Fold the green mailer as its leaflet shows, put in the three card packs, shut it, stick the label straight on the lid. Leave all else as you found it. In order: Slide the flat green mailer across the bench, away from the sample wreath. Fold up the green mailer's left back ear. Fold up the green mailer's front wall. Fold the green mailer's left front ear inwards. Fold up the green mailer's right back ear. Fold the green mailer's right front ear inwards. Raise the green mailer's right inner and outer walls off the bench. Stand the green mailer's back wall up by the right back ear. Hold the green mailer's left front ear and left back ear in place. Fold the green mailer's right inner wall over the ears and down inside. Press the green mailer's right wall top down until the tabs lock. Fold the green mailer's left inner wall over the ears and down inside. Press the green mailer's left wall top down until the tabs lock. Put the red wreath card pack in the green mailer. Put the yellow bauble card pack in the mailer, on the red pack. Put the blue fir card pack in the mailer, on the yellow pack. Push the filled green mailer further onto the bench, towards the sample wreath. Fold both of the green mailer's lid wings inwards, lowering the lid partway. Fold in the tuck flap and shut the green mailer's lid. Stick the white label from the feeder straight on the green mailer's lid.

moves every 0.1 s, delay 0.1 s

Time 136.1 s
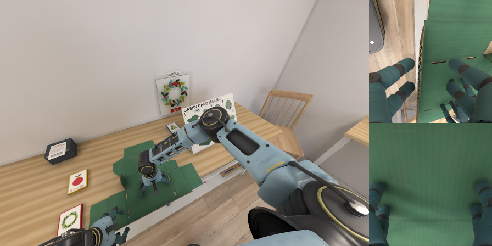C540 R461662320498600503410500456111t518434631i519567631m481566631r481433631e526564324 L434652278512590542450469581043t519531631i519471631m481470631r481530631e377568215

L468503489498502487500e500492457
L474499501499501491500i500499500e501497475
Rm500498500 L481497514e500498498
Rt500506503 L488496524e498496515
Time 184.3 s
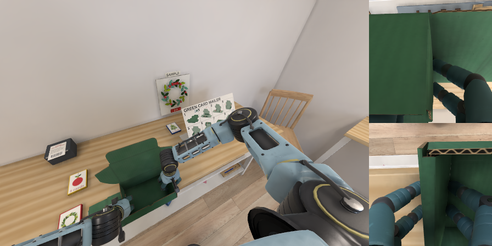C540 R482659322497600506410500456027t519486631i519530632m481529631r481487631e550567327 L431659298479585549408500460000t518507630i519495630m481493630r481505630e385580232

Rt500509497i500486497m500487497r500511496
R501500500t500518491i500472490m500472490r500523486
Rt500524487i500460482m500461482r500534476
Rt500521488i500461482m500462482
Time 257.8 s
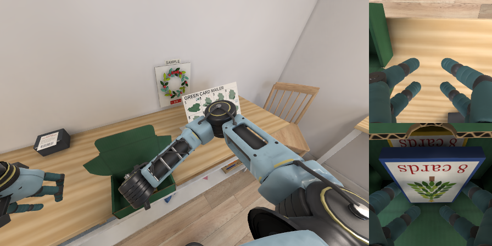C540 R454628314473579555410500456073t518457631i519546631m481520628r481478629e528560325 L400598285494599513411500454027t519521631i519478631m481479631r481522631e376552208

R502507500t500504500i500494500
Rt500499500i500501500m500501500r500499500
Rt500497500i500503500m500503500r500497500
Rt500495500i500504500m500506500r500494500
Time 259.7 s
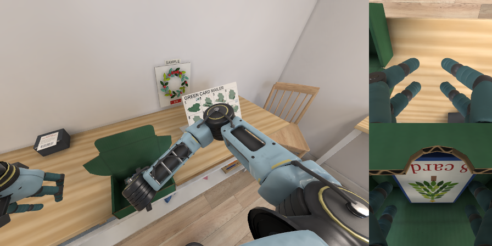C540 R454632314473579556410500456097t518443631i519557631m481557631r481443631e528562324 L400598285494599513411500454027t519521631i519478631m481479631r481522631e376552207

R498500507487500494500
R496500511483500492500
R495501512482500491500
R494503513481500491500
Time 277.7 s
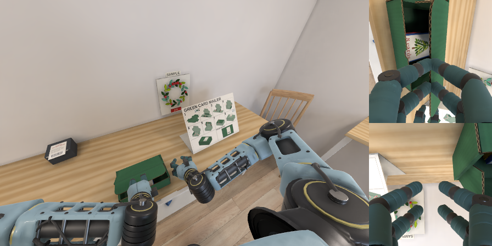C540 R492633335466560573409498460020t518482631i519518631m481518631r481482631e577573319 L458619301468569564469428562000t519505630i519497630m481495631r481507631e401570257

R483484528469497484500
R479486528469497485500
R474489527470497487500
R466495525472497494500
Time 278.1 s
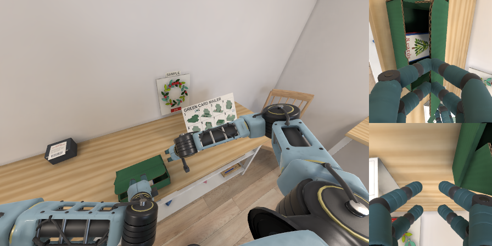C540 R487628345479587544410500457020t518482631i519518631m481518631r481482631e573561323 L458619301468569564470428562000t519505630i519497630m481495631r481507631e401569257

R458501522476497503500t500501500i500499500m500499500
R452507521479497509500t500502499i500496499m500497499r500503499
R448511521481498512500t500509497i500486495m500486495r500513495
R446513520482498513500t500503500i500497500m500497500r500504500
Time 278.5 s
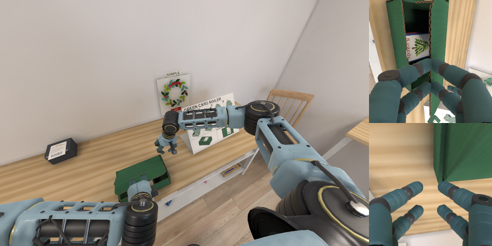C540 R469630355473596513412481455012t518485630i519514630m481514630r481485629e556562327 L458619301468569564469428562000t519505630i519497630m481495631r481507631e401569257

R445515519482498513500t500505499i500491497m500492497r500508498
R445518508486498510500t500497502i500504502m500504502r500495502
R447523493t500505498i500492497m500492497r500507497
R452529481t500498501i500505502m500504502r500496502e450516485
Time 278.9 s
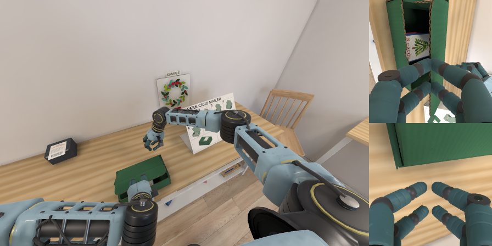C540 R451634359462592495417463458006t518487630i519510629m481510629r481489629e541568326 L458619301468570564469428562000t519504630i519497629m481495631r481507631e401569257

R461536475t500498501r500497502e458516484
R474532479
R487521487
Rm500502501
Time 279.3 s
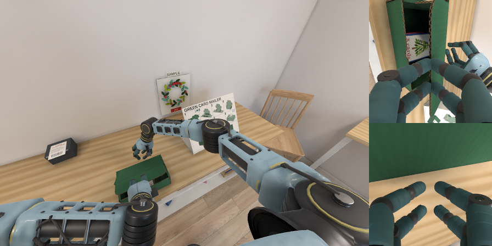C540 R438645353461592494417462459010t518486631i519513631m481513630r481487631e526574321 L459619301468570564469428562000t519505630i519495630m481495631r481507631e402569257

hold
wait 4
R501500498
hold
hold
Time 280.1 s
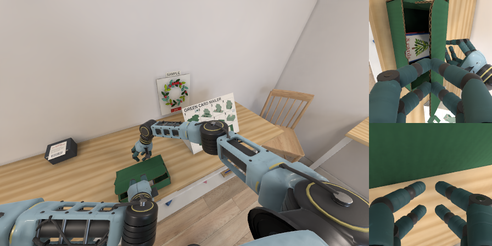C540 R437646352461592495417463459011t518486631i519514631m481514631r481486631e524575320 L459619301468570564469428562000t519505630i519495630m481495631r481507631e401569257

hold
R502500496
R503502493500499500500 L500501499501500500500
R503502493 L501507499504500502500
L503514498507499504500
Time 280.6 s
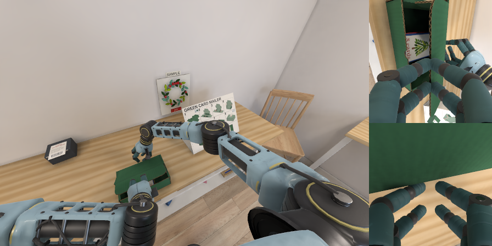C540 R438647351461592495417463458011t518486631i519514631m481514631r481486631e525575321 L459619301468569565469428562000t519505630i519495630m481495631r481507631e401569257

L502522499510499505500
L502527500512499506500
L500529502513500506500
L498530505512500506500i500505498
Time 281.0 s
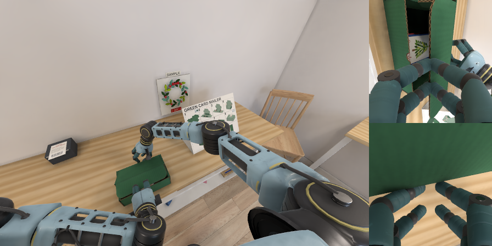C540 R438647351461592495417463458011t518486631i519514631m481514631r481486631e526575321 L459626300463558572474419552000t519504630i519496630m481496630r481505630e405573260

L496527508510500505500
Rt501500500 L496523508505500503500i500505498
L498507504490500495500
L500492499475500487500i500507497
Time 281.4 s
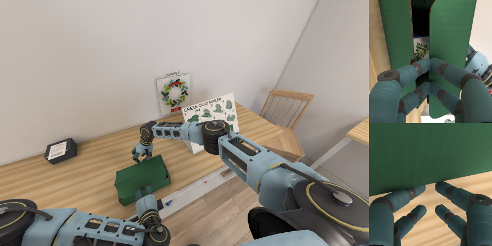C540 R438647350461592494417463458011t518486631i519514631m481514631r481486631e526575321 L458635302460549577478413544000t519505630i519495630m481495631r481505630e410578260

L501479497463500481500i500508496m500508496r500493497
L501475498459500479500t500494497i500510495m500510495r500491496
L500475501458500477500i500511495m500512495r500490496
Rt501500501 L499477504458500477500t500492497i500513494m500513494r500488495
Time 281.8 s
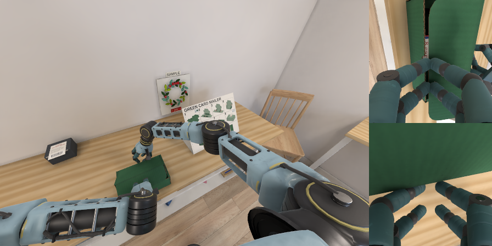C540 R438647350461592494417463458011t519486631i519514631m481514631r481486631e526575321 L458629301474584547462446575000t519505630i519494631m481494631r481505630e401572256

L499481507458500477500t500491496i500514493m500515493r500487494
L500484509461500478500i500515493m500516492r500486493
L498489513471500483500t500490495i500516492m500517491r500485492
Rt499500500 L496494515484500490500t499489494i500518490m500518490r500483491
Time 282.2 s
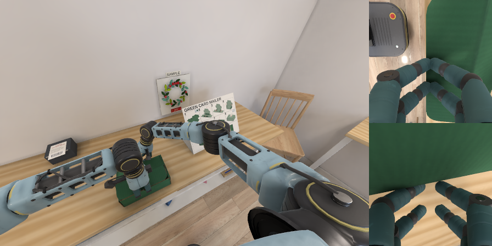C540 R438647350461592494417463458011t519486632i519514631m481514631r481486631e526575321 L458624303499600500455500589000t519505631i519494631m481494631r481505631e399569255

L495498514498500498500t499495498i500509496m500510496r500492497
Rt499500499 L497500510510500504500t500499499i500503498m500504498r500498498
L498500506519500509500t500505500i500497499m500498499r500504499
L499499503523500512500t500515501i500487501m500487500r500514501
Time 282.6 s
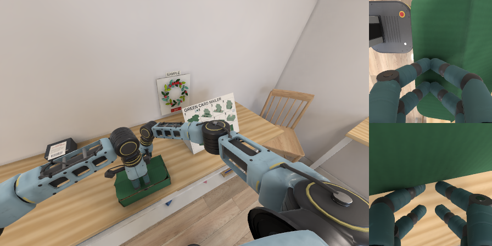C540 R438647350461592494417463458011t518486631i519514631m481514631r481486631e526575321 L457623307501600498455502589000t519506630i519493631m481493631r481506630e401569256

R501499499 L499498501525500513500t500520501i500481501m500480500r500520501
L500496501525500513500t500517500i500483500m500481500
L499495502523500512500t500509500i500486500m500485500
L498493504520500511500t500503500i500490500m500490500
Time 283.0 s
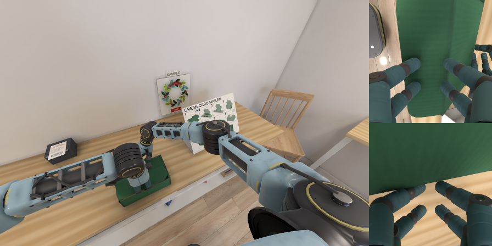C540 R438647350461592494417463458011t518486631i519514631m481514631r481486631e526575321 L456622309486595528457469585032t519526631i519477631m481476631r481524631e399567255

L498495504513500507500i500494500m500493500
Rt501499500 Lt500499500i500501500m500497500
L500499500502500501500
Li500503500m500502500
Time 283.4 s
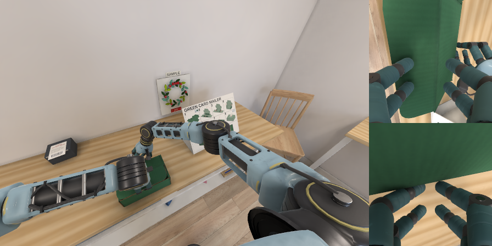C540 R438647350461592494417463458012t519486631i519514631m481514631r481486631e526575321 L455620311479588542460453579039t519527631i519471631m481468631r481527631e398566255

Li500502500m500503500
L500501499501500500500m500504500
R501499498 L500505498505501502500m500504500
R502499497500501500500 L500511498509501505500
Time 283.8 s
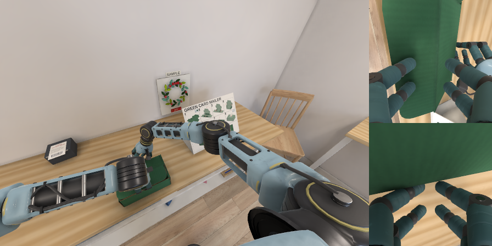C540 R438647350461592494417463458012t519486631i519514631m481514631r481486631e526575321 L455620311479588543460452579037t519526631i519474631m481471631r481527631e398566255

Rt499500501 L500514498512500507500m500503500r500499500
L500515499514500507500
L499514501516500508500
Rt500501500 L498513503516500508500e507505505
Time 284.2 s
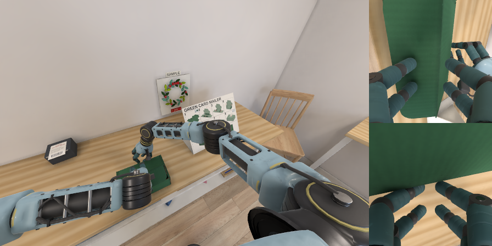C540 R438647350461592495417463458012t518485632i519514631m481514631r481486631e527575321 L455625311473579555465439571036t519526631i519474631m481474631r481526631e399568255

L497512506511500506500
L496512509506500503500
Rt501501499 L495510510
L494509510
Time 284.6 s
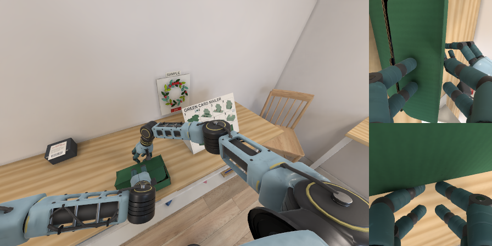C540 R439647350461592495417463458012t518486632i519514631m481514631r481486631e527575321 L454629313468570564469429563036t519526631i519474631m481474631r481526631e401569257

L496505507
L497503504
Lm500500501
hold
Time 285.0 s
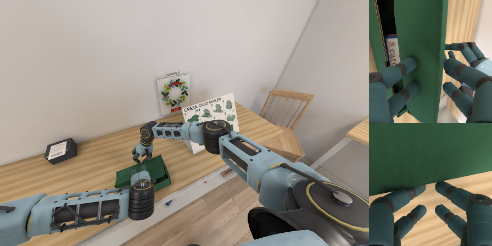C540 R439647350461592495417463458011t519486631i519514631m481514631r481486631e527575321 L453630315468570564469428563036t519526631i519474631m481475630r481526631e401570257

hold
Lm500499501
Li500499501
L500505500
Rt501500500 L501511498499500500500
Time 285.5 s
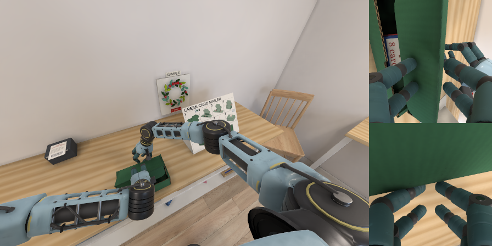C540 R439647350461592495417463458011t519486631i519514631m481514631r481486631e527575321 L453630315468570564469428563036t519526631i519474631m481475631r481526631e401570257

L501515497m500498501
L502515495
L502514495
L502513494499500499500t500503500i500497499m500496500r500503500
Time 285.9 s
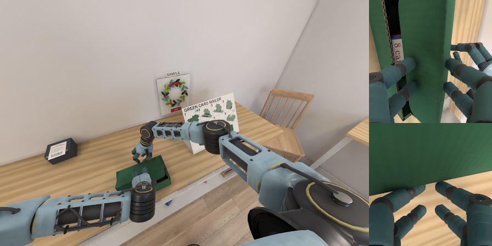C540 R439647350461592495417463458011t519486631i519514631m481514631r481486631e527575321 L453635314469570564469429563037t519526631i519473632m481474632r481526631e402572256

R500499499 L502510494494500497500t500511500i500489499m500488500r500512500
R499500500 L503507493487499493500t500512499i500488498m500487499r500513499
R499500501 L503506493481499491500t500509499i500489499m500489499r500511499
R500499500t499500500 L503506494479500489500t500502500i500498500m500497499r500507499
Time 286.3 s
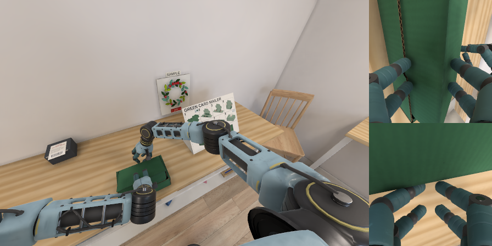C540 R438647350461592495417463458011t519486631i519514631m481514631r481486631e526575321 L454639312471575559467434568054t519535631i519465631m481465632r481535631e402574256

L503510494482500491500t500500501
L503513495486500492500t500493500i500511500m500511499r500489500
L502515495490500495500t500492500r500488500
L502514496492500496500r500489500
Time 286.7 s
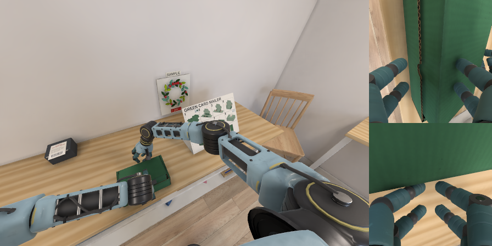C540 R438647350461592495417463459011t518486631i519514631m481514631r481486631e526575321 L456642310480589540460455580059t519539631i519464631m481463631r481540631e401574255

L502512496t500492499i500507499m500507499r500490499
L501509497t500495499i500504499m500504500
L501507498t500496499i500504499m500504500r500492499
L501506498t500498500
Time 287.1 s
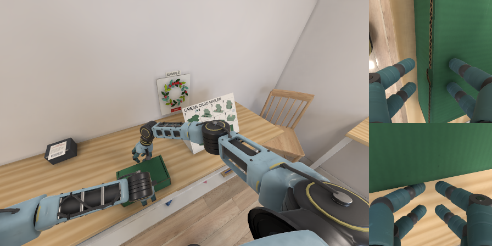C540 R438647350461592495417463459011t518486631i519514631m481514631r481486631e526575321 L456646309483592534459462583041t519531630i519473630m481473630r481531630e401575255

L501505499t500500501i500498501m500499501r500497500
Lt500503501i500496501m500496501r500501500
Li500494501m500495501r500502501
L500502500t500504500m500495500r500502500
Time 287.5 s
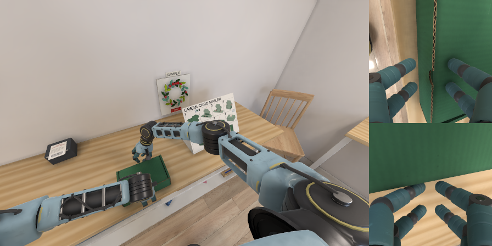C540 R438647350461592495417463459011t518486631i519514631m481514631r481486631e526575321 L456648309483592534459461583041t519530630i519473630m481473631r481530630e401576255

R500500500 Li500496500m500495500r500502500
Li500497500
R500499499t500497500i500503500m500503500r500497500 L499500500t500496500i500503500m500503500r500497501
R501488500 L499483499t500491499i500511498m500512498r500490499
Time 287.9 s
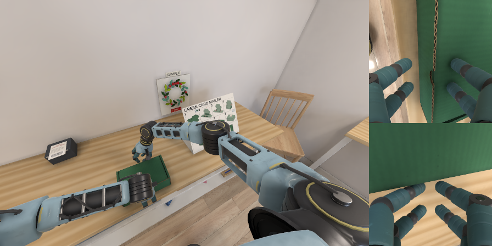C540 R438647351461592495417463459011t518486631i519514631m481514631r481486631e526575321 L456648309483592534459462583049t519534630i519468631m481468631r481531630e401576255

R503475501 L498462497t500485497i500521495m500521495r500480496
R505465501 L491451496t500502501i500497501m500498501r500502501
R508463498501498498500r500499500 L482453494501499501500i500491502m500491502
R510466495502497496500 L472465494503498503500t500508502
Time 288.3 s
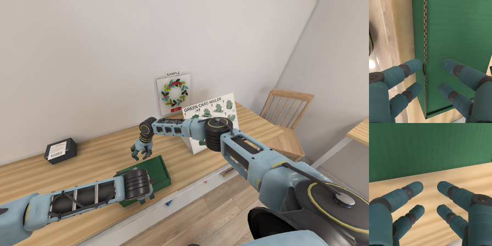C540 R439640351461592495417463459017t518483631i519517631m481517631r481484631e529572322 L455638308483593534459462583026t519523629i519481629m481481629r481520629e399571253

R507478495 L477480496r500506501
R504490498501499498500
hold
hold
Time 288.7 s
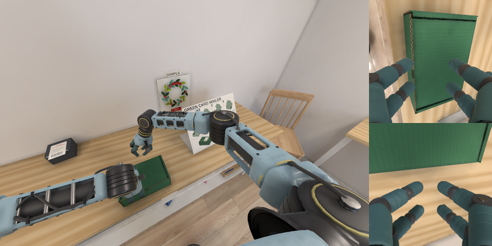C540 R441631350465593496417467456017t518483631i519517631m481517631r481483631e532567325 L448629307481591536458459581045t519531631i519470631m481470631r481530631e393567250

R501500499
hold
R499503499500500501500 L506501499500500499500
R498505500 L507502499
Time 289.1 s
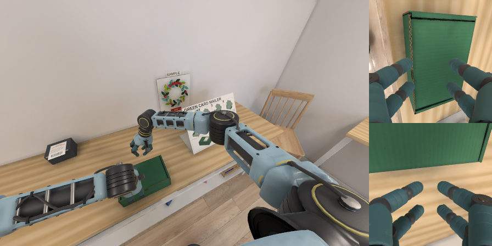C540 R441632350465594496417467456017t518483631i519517631m481517631r481483631e531567324 L447629307480591536458459581046t519531631i519469631m481469631r481531631e393566249

R503493497501499498500 L488497498502499501500
R511476492503496494500 L463491497504497504500
R518463488505494491500 L445487494506495505500
R521460486506493490500 L438488493507495505500
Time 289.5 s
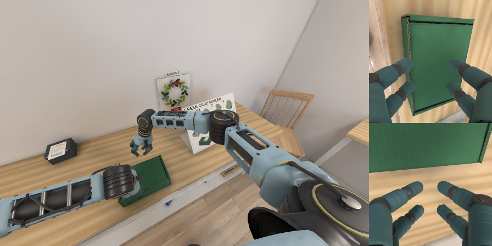C540 R442630349467594496417469454017t518483631i519517631m481517631r481483631e532566324 L443628306479590538458457580046t519531631i519469631m481469631r481531631e391566246

R522461486506492490500 L436489493508495506500
R522463487506492490500e508475503 L436489494508495506500
R521464487505492490500 L437490494507495507500
R521464487505493489500 L437489494507495507500
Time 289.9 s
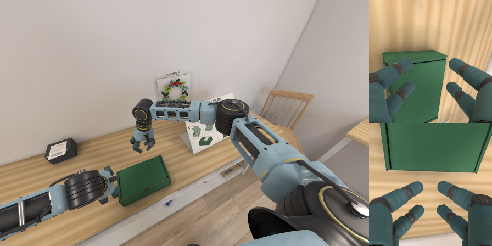C540 R450616345478598501419483445017t518483631i519517631m481517631r481483631e537558327 L421624305471585544456447573046t519531631i519469631m481469631r481531631e381562231

R521464486506493489500 L437490494507495506500
R520465487506493490500 L437489494508495506500
R515476491504495493500 L437490494508495506500
R508488495 L438489494508494507500
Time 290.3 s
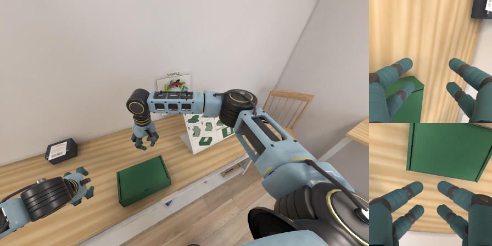C540 R457604341490599507422497437017t518483631i519517631m481517631r481483631e539550327 L398621304463578550456438565046t519531631i519469631m481469631r481531631e376561215

L437489495508494506500
R501499500 L438489495508495506500
L437490494507495506500
L437489494507495507500
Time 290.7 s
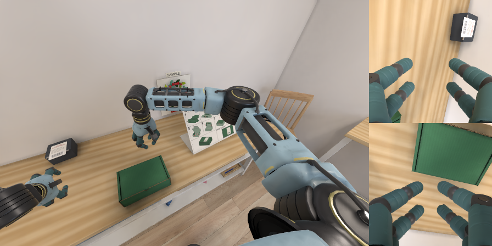C540 R459602340493599508424500435017t518483631i519517631m481517631r481483631e539548327 L375617303454571554457429556046t519531631i519469631m481469631r481531631e376560203

R502499499 L438489494508495507500
L438489494508495506500
L438489494508495506500
L438489495508495506500
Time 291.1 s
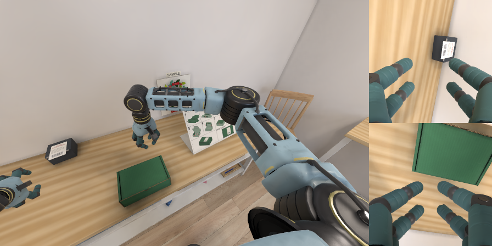C540 R459601340493599508424500435017t518483631i519517631m481517631r481483631e539548327 L351614301446562557459421546046t519531631i519469631m481469631r481531631e376559196

L438489495508495506500
L442490495507495506500
L461492497505496504500
L482495498
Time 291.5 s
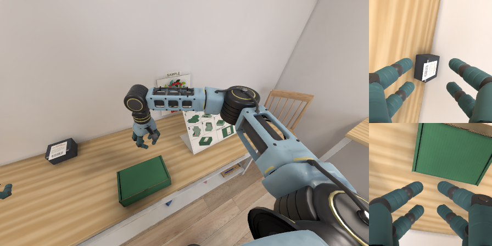C540 R459601340493599508424500435017t518483631i519517631m481517631r481483631e540548327 L329610299439553559462415537046t519531631i519469631m481469631r481531631e377560194

hold
hold
L502499500
hold
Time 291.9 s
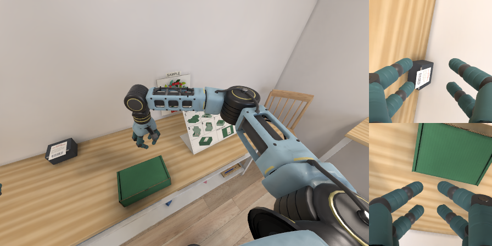C540 R459601340493599508424500435017t518483631i519517631m481517631r481483631e540548327 L324609299437550559463414534046t519531631i519469631m481469631r481531631e377560195

hold
L502499501
L503499501
hold
hold
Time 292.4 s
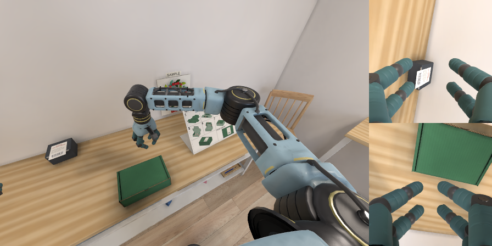C540 R459601340493599508424500435017t518483631i519517631m481517631r481483631e540548327 L324609299437550559463414534046t519531631i519469631m481469631r481531631e377560195

hold
B500501499
B502506490
B504514473
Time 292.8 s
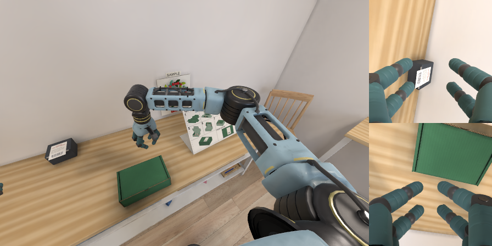C540 R459601340493599508424500435017t518483631i519517631m481517631r481483631e539548327 L324609299437550559463414534046t519531631i519469631m481469631r481531631e377560195

B507524455
B509530444
B510532441
B509529446
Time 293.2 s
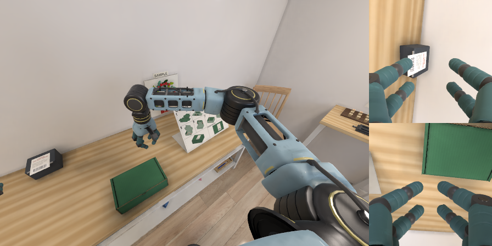C540 R459601340493599508424500435017t518483631i519517631m481517631r481483631e538548328 L324609300437550559463414534046t519531631i519469631m481469631r481531631e378560193

B507523458
L504496500500500501500 B504513475
hold
L504497499
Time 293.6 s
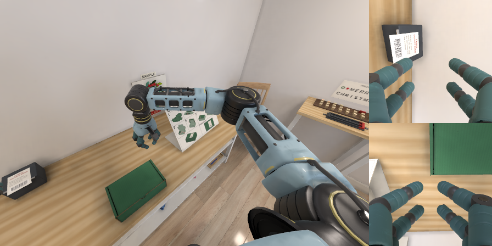C540 R460602340494599508424500435017t518483631i519517631m481517631r481483631e541548327 L325610300437550559463414534046t519531631i519469631m481469631r481531631e378560195

hold
hold
hold
hold
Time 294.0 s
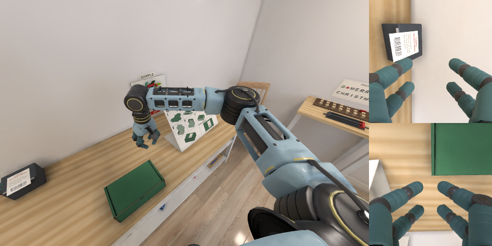C540 R459601340493599508424500435017t518483631i519517631m481517631r481483631e539548327 L324609299436550559463413534046t519531631i519469631m481469631r481531631e376560195

hold
hold
hold
R501503499e498504500 L501503499e499505503
